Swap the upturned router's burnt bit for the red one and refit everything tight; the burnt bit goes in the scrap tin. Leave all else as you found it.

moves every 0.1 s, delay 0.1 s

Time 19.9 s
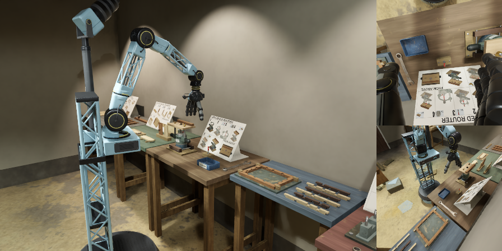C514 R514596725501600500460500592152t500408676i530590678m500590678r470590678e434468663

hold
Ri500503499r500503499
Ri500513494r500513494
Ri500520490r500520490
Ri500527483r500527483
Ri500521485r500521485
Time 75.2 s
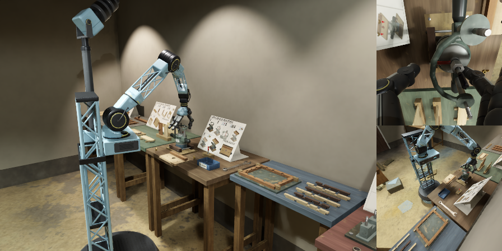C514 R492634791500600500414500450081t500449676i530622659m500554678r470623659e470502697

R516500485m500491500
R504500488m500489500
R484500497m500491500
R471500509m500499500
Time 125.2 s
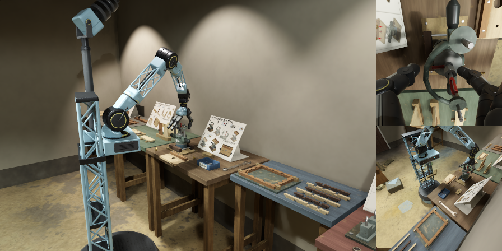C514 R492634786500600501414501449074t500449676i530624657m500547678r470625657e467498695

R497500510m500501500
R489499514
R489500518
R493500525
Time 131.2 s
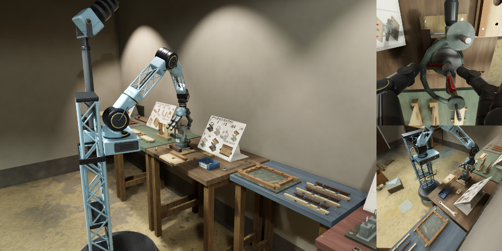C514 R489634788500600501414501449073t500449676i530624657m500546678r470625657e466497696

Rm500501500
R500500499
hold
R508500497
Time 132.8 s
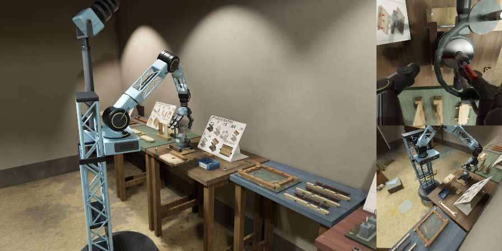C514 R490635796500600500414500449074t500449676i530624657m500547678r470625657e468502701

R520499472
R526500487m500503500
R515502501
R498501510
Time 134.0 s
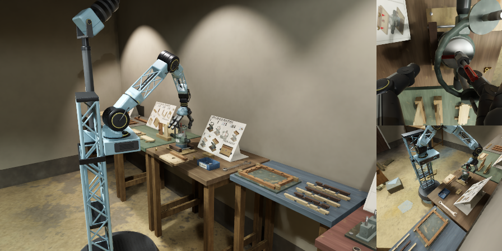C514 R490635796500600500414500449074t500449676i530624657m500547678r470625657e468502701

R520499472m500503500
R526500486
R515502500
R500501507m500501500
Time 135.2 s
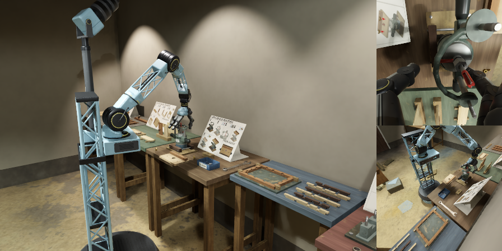C514 R492635795500600500414500449082t500449676i530624657m500555678r470625657e469502701

R490499478m500494500
R499499467m500501500
R515500471m500503500
R521500487
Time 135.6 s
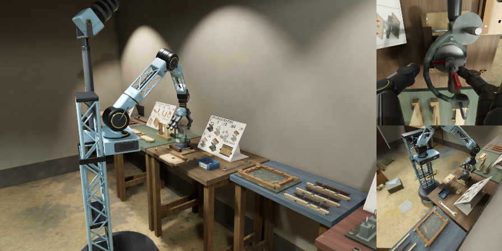C514 R489635789500600500414500449073t500449676i530624657m500545678r470625657e467498697

R513502502
R500500511
R493499513
R492499515
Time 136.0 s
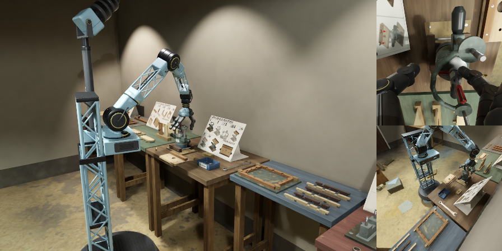C514 R495635787500600500414500449077t500449676i530624657m500549678r470625657e469500695

R493500519
R492500520m500493500
R491500514m500490500
R490499502m500489500
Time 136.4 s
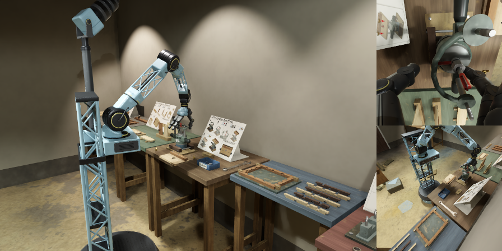C514 R491635793500600500414500449082t500449676i530624657m500555678r470625657e468501699

R491499488m500495500
R494500483m500501500
R498500488
hold
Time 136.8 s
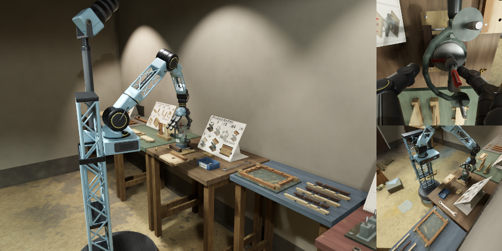C514 R488635791500600500414500449073t500449676i530624657m500546678r470625657e467499698

hold
R501496509t500502500m500498498
R503492516t500505496m500494493
R502489514t500508490m500491488
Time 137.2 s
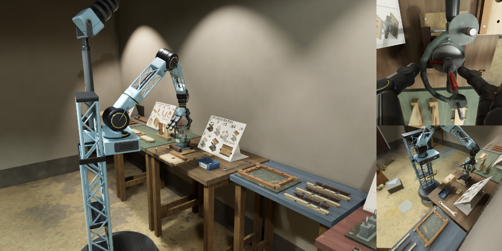C514 R488635791500600500414500449074t500449676i530624657m500547678r470625657e467499698

R501485506t500510486m500491485e493495501
R500476500t500511486m500491489
R500468499t500510490m500491494
R504462496500502500500m500497498
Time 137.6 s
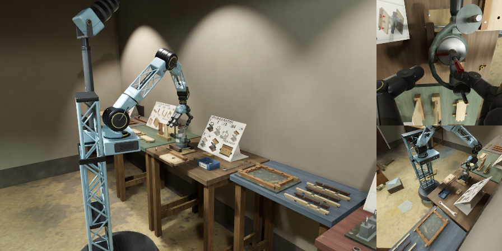C514 R489628794500600500414500449050t500461663i530624657m500534662r470625657e465498699

R510459490499504500500t500504498m500497500
R523469475499509501500t500503500m500497500
R536486461499514502500t500493506i500499501m500496499r500499501
R547497451499518503500t500502501i500501500m500498500r500501500
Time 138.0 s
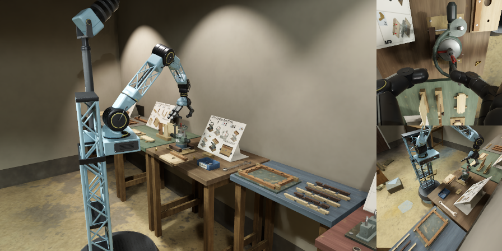C514 R491615792500600500412500452038t500468656i530624657m500530660r470625657e461491692

R547499450499519503500
R545498452499518502500
R545499452499518502500
R546501452500518502500
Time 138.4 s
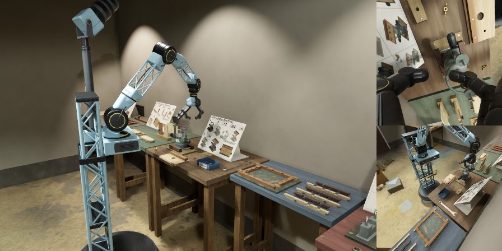C514 R509613773497600499403497475034t500469658i530625657m500527660r470625657e465489681

R546506451500518502500
R543517454500517502500
R540527457499516502500
R538535459499515502500
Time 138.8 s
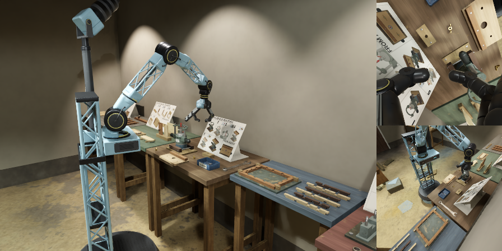C514 R529615752493600501400493503033t500470658i530624658m500527660r470624657e470491672

R538537460500515501500
R537538460500515501500
R538538460500515501500
R537538461501515501500
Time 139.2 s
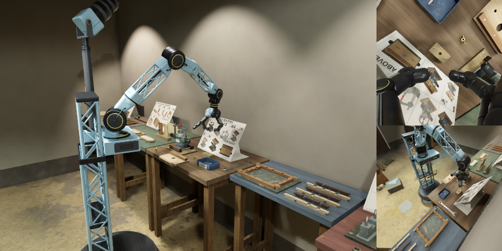C514 R544630736491600502403490524033t500470658i530624658m500527660r470624657e480499667

R537538459501515501500
R537537460501515501500
R537537460501515501500
R537537460501515500500
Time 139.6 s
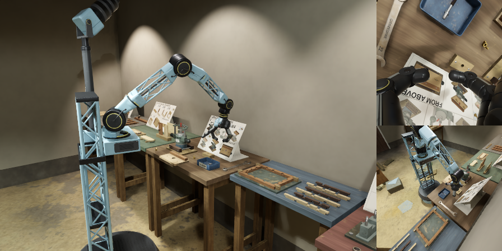C514 R560645720489599505411488543033t500470658i530624658m500527660r470624657e490509661

R537537459501514500500
R537538460501514501500
R536538462501514501500
R530538468501512500500
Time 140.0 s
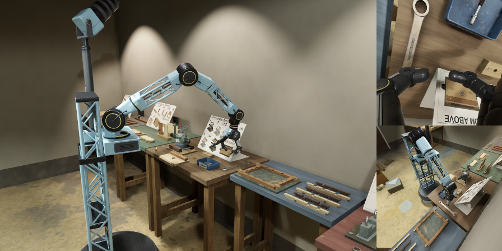C514 R573658706488599508420486558033t500470658i530624658m500527660r470624657e500523654

R521535477501509499500
R511528489500505499500
R504518496
R500508500
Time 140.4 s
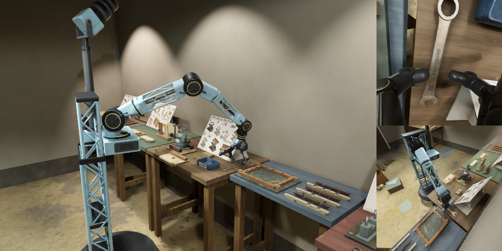C514 R584674694488599511431484570033t500470658i530624658m500527660r470624657e507536650

R499502500
hold
hold
hold
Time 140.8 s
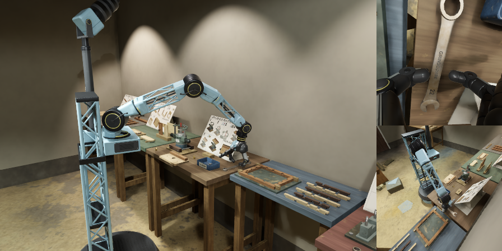C514 R584676694489599511431484570033t500470658i530624658m500527660r470624657e507537650

R500504499
R499508498
R499511498
R499511499
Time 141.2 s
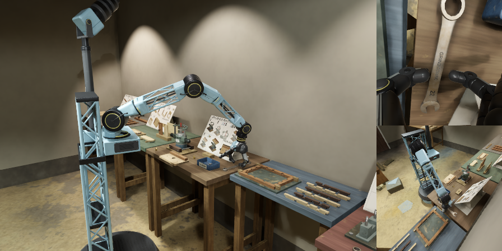C514 R584677694489599511430485570033t500470658i530624658m500527660r470624657e508538650

hold
R500503500
hold
hold
Rt500502501m500496500
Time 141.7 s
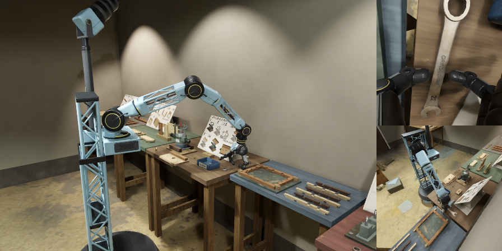C514 R584680693489599511430485570033t500471657i530624658m500527660r470624657e508540650

Rt500503501m500495500
Rm500495500
Rt500503501m500495500
Rt500503500m500495500
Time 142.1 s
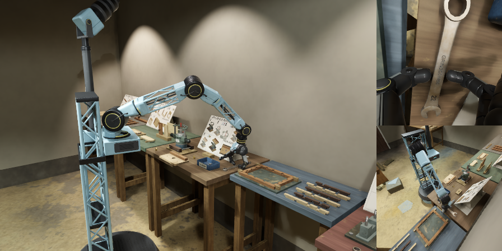C514 R584680693490599511430485570025t500473658i530624658m500522660r470624657e508539650

Rt500503500m500495500
Rt500504500m500495500
Rt500504500m500500499
Rt500504500
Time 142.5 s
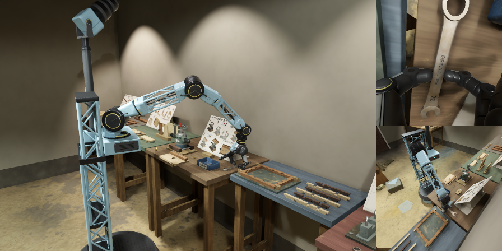C514 R584680693489599511430485570018t500476658i530624658m500518661r470624657e508540650

Rt500500499m500497499r500500499
Rt500500499i500498502m500493498r500498502
Rt500501499i500494505m500492497r500495505
Ri500491507m500492497r500493505
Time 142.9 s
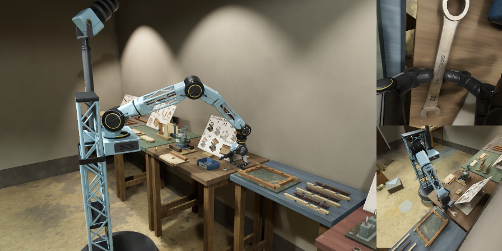C514 R584681693489599511430485570016t500477657i530623659m500517660r470621660e508540650

Rt500503499i500491507m500492497r500492506
R500499500i500492506r500492506
Ri500492505r500492505
Ri500492505r500492505
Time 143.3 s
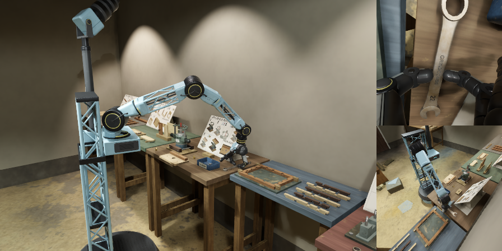C514 R584680693489599511431485570016t500477657i530613666m500517661r470613666e508539650

R500499500i500492505r500492505
Ri500492505r500492505
hold
R500498500
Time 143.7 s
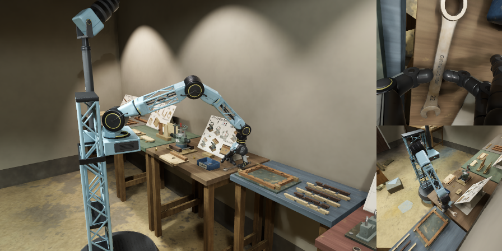C514 R584680693489599511431485570016t500477657i530603673m500516661r470603673e508539650

hold
R500498500
hold
R500498500e499498503
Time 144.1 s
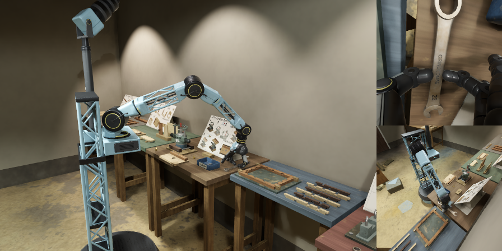C514 R584680693489599511431485570015t500477658i530600674m500516661r470600675e508539650

Re499498503
R500498500
hold
R500498499
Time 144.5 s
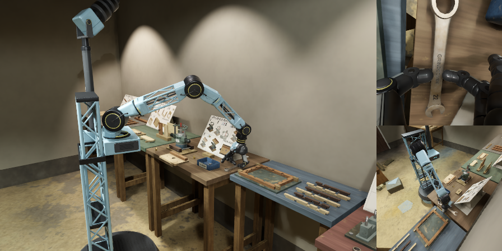C514 R584680693489599511430485570015t500477658i530600674m500515661r470600675e508539651

hold
R500498500t500506498i500499500m500494498
R500498500m500496499
Ri500499500
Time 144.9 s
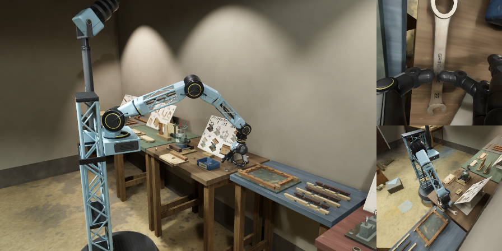C514 R584679693489599511430485570005t500481656i530599675m500509658r470600675e508538651

Rt500501502i500526482m500501503r500525482
Rt500503502m500499503
Rt500504501
Rt500505500
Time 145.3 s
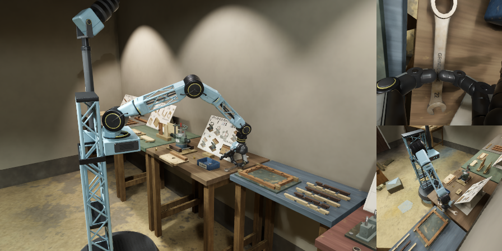C514 R584679693489599511430485570001t500484658i530621660m500508660r470621660e508538651

Rt500505500
Rt500505500
Rt500500499
Rt500501499i500497503m500496498r500496503
R499500500i500494505r500493506
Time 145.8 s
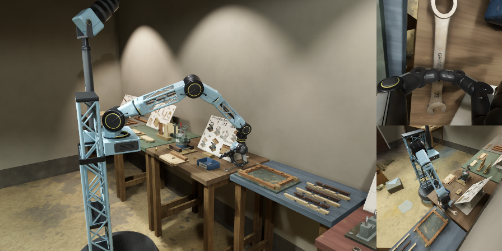C514 R584679693489599511430485570000t500488658i530625657m500508661r470624657e508538651

Rt500502499i500494505r500493506
Ri500495504r500494505
Ri500495504r500493505
Ri500495504
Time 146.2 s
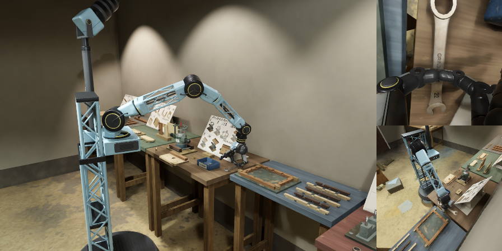C514 R584679693489599511430485570000t500487658i530619662m500507660r470618663e508538651

R500498500t500498499i500499500m500502499r500500499
R500497500t500490501i500506495m500512500r500508494
R500496500t500486500i500510492m500518500r500511492
R500497500t500487500m500516500
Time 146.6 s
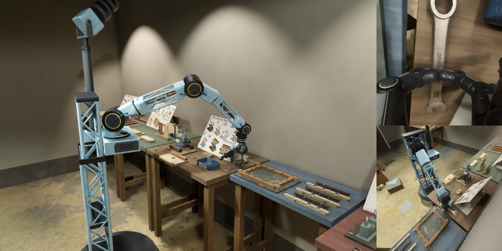C514 R584678693489599511430485570002t500485658i530616664m500510660r470615664e507538650

R501498500i500504496r500504496
R502499501500501500500t500496500i500501499
Ri500501499
Ri500504496
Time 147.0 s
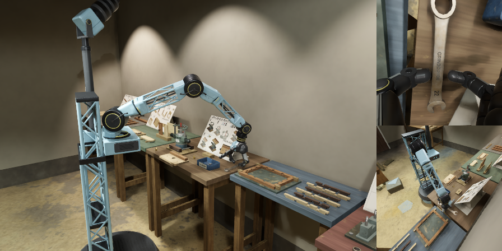C514 R584677693489599511431485570029t500473657i530622659m500526660r470623658e507537650

R500499500i500503497
Ri500503497
hold
Ri500504496
hold
R499501500499500499500
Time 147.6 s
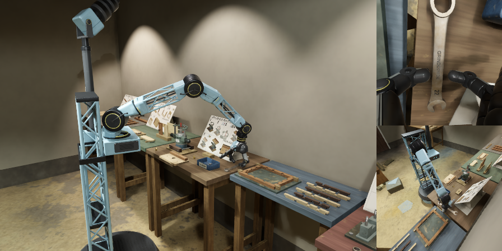C514 R584677694489599511431485571031t500472658i530622659m500526660r470624657e507537651

R498504500498499498500
R498507500497499497500
R499511499
R500510500
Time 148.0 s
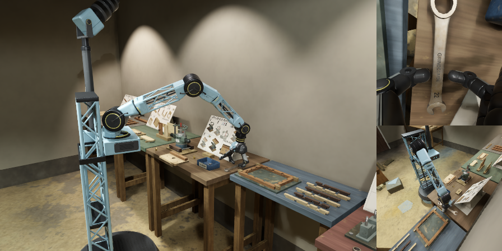C514 R584679693492599508430489571031t500472658i530622659m500526660r470624657e507537652

R500506500
hold
hold
Rt500502501i500503498m500497500
Rt500504501m500495500
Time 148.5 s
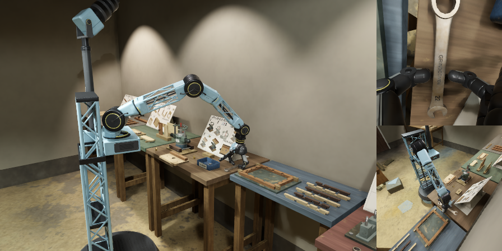C514 R584681693493599508430489571030t500472657i530622659m500526660r470624657e507538653

hold
Rt500503500m500495500
Rt500503500m500495500
Rm500495500
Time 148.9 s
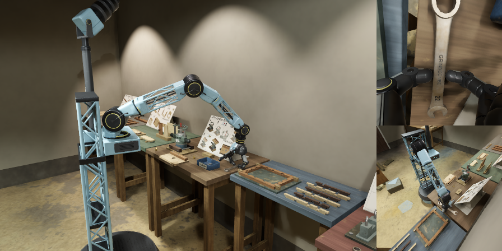C514 R584681693493599508430489571021t500476657i530624657m500521660r470624657e507538653

Rt500503501m500500501
Rt500503501m500501500
Rt500499500i500499501m500497499r500499501
Rt500500499i500494505m500494497r500497503
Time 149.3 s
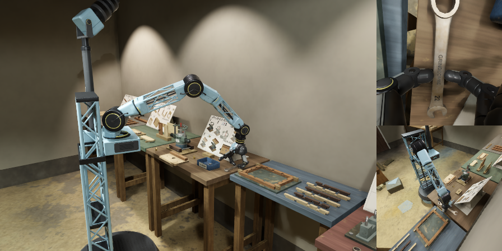C514 R584681693493599508430489571017t500478658i530625657m500519660r470624657e507538653

Ri500493506r500495504
Rt500502499i500492506m500494498r500493506
R500500500i500492506m500495499r500493506
Ri500492506r500493505
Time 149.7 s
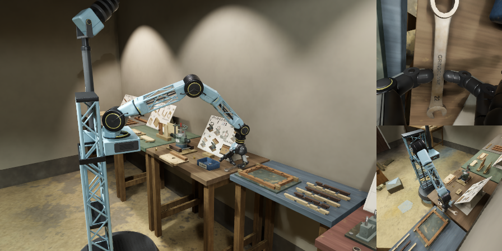C514 R584681693492599508430489571016t500478657i530618662m500517659r470620661e507538653

R500500500i500493505r500492506
R500499500i500493504r500492505
hold
Rr500496503
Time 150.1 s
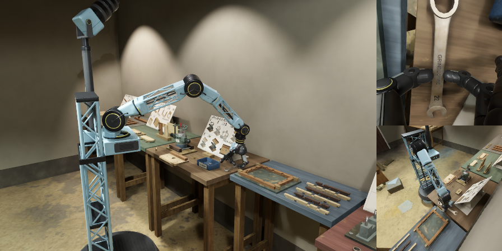C514 R584681693492599508430489571015t500478657i530609669m500517660r470610668e507538653

Rt500503499i500499501m500495498r500497502
R500499500t500504499i500497502m500494498r500495503
Ri500494504m500493497r500494503
R500499500t500504499i500492504r500493503
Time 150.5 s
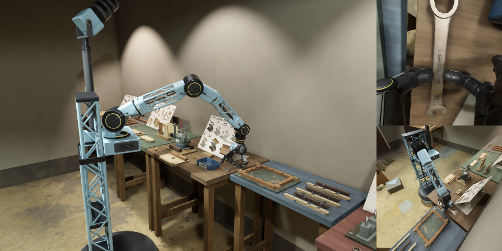C514 R584680693492599508430489571015t500478657i530605671m500517660r470604672e507537653

R500499500i500493503r500493503
R500498500i500495502r500495503
hold
R500498500
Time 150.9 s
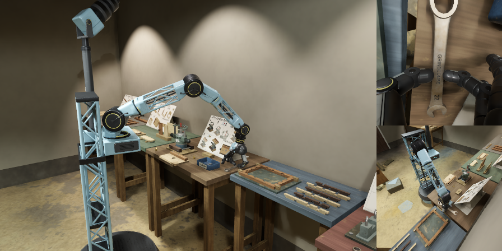C514 R584680693492599508430489571015t500478658i530597675m500516660r470597675e507537653

R500498500i500498501r500498501
hold
R500498500
R500497500
hold
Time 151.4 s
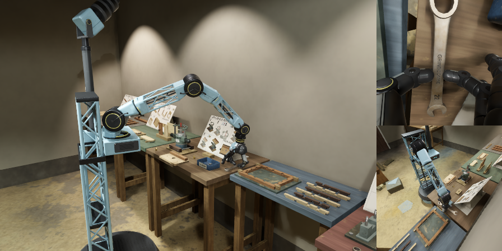C514 R584680693492599508430489571015t500478658i530595676m500516660r470595676e507537653

hold
hold
R500496500t500506497i500502499m500491495r500501499
R500492500t500510494i500505498m500484491r500504498
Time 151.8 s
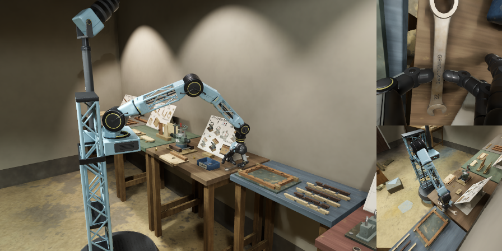C514 R584679693492599508430489571015t500478658i530595676m500516660r470595676e507537653

R500487500t500512494m500482490
R497483498t500513493m500480489
R487476489500501500500i500501500m500480488
R474471478500502500500t500513493i500499500m500478486r500499500
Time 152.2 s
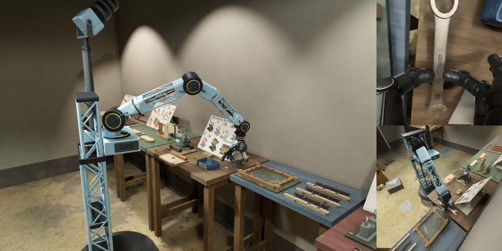C514 R584675693492599508430489571014t500479658i530599674m500517661r470599674e506534652

R458472469500504500500i500498501m500477485
R447478469500505501500
R438486482500505501500t500514492i500498501m500476484r500498501
R434491499500505501500
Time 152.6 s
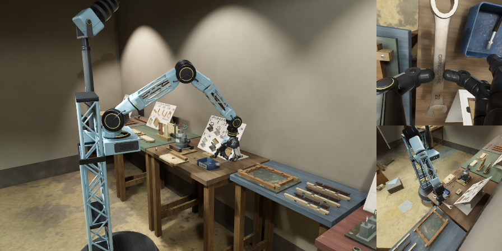C514 R566664682493599508434489575014t500480658i530598675m500517662r470598675e496516645

R437496520500505501500i500497501r500498501
R445499535500505501500
R458506541500504501500
R469512536500503501500e497498530
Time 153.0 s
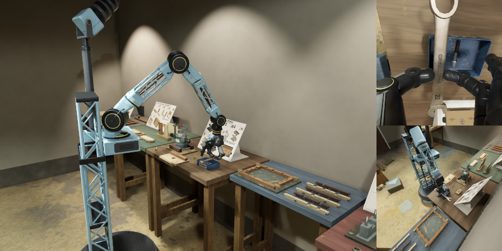C514 R542663690494599509440489579013t500480657i530595676m500517662r470596676e486503648

R483515521e503505521
R494513508e505507509
R499509500e505507500
R500505500e504504499
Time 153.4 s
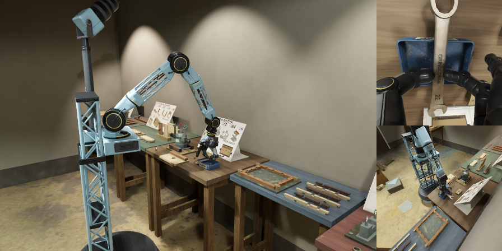C514 R536669698493599509441489580013t500480657i530595676m500517662r470596676e486504657

Re502502500
hold
hold
hold
hold
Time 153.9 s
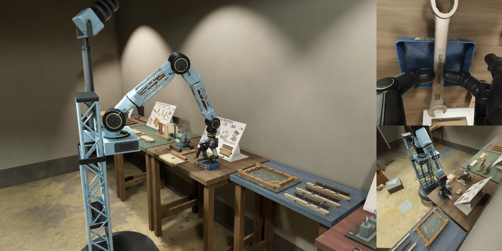C514 R536670698493599509441488580013t500480657i530595676m500517662r470596676e487505657

R500500500t500507497m500487493
Rt500499500m500499500
Rm500501500
hold
Rt500499500m500502500
